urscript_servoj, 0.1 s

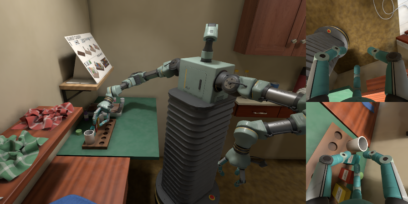R joints 43 58 -52 95 81 -41 65, 616 -299 922, 67 43 -61, 72 -57 40, 35, tips 0 -26 147, 22 13 147, -22 13 147. L joints 25 97 -53 138 95 -79 -50, 244 416 905, 0 0 -100, 50 87 0, 60, tips 0 38 146, 33 -19 146, -33 -19 146. Torso joints 410. Base. Camera 857 647 1511, -52 -74 -43, -82 57 4
servoj([0.7421, 1.0046, -0.9007, 1.6570, 1.4152, -0.7156, 1.1425]) # right
rq_move(192) # right
set_thumb([0.000, -0.026, 0.147]) # right
set_index([0.022, 0.013, 0.147]) # right
set_middle([-0.022, 0.013, 0.147]) # right
servoj([0.4314, 1.6843, -0.9194, 2.4080, 1.6591, -1.3847, -0.8723]) # left
rq_move(148) # left
set_thumb([0.000, 0.038, 0.146]) # left
set_index([0.033, -0.019, 0.146]) # left
set_middle([-0.033, -0.019, 0.146]) # left
set_torso([0.410])
set_base([0.000, 0.000, 0.0000])

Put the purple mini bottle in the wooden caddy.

servoj([0.6591, 1.0125, -0.8407, 1.8338, 1.0413, -0.8340, 1.6279]) # right
rq_move(185) # right
set_thumb([0.000, -0.028, 0.147]) # right
set_index([0.024, 0.014, 0.147]) # right
set_middle([-0.024, 0.014, 0.147]) # right
